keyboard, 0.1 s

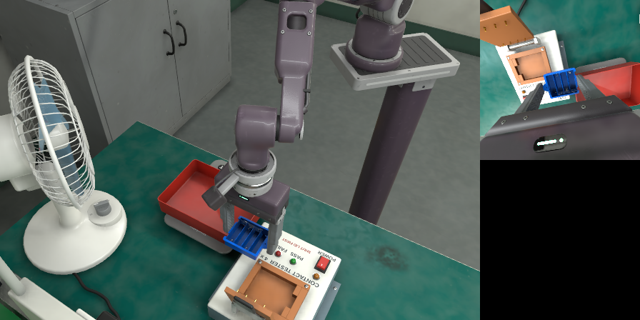R 18 622 416, 0 100 -1, -86 0 51, 78. Camera 741, 0 72 70, 100 0 0

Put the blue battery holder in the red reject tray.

> a11 f1 w21 x6
